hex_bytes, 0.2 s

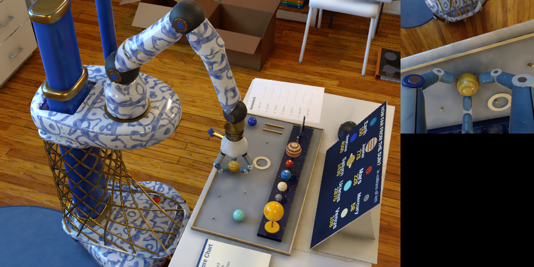R 76 1353 1249, 0 100 1, 91 0 42, 48, tips 0 -32 133, 28 16 132, -27 16 132. Camera 1378, -2 69 72, 100 3 0

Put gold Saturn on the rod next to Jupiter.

800800800800800800B7F8008348017D27DB7F88387DC7FB
